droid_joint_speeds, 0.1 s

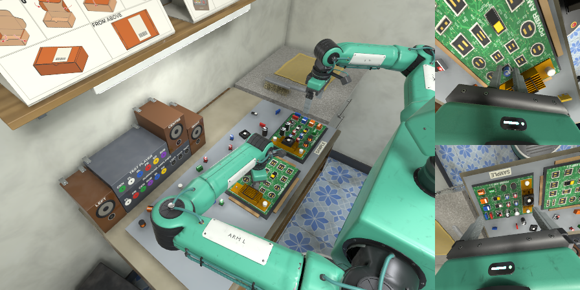R joints 105 79 -89 126 -78 101 -132, 425 -382 237, 0 0 -100, 0 100 0, 110. L joints 86 15 -99 108 -97 82 -41, 459 -37 52, 0 0 -100, -71 71 0, 25. Torso joints 646. Base. Camera 199 467 867, 45 -52 -73, -78 -62 -4

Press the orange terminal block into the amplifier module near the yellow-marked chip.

[0.00, 0.00, 0.00, 0.01, 0.00, 0.00, 0.00, 0.00, 0.22, 0.03, 0.20, 0.09, 0.27, 0.18, 0.02, 0.77, 0.001, 0.000, 0.000, 0.00]
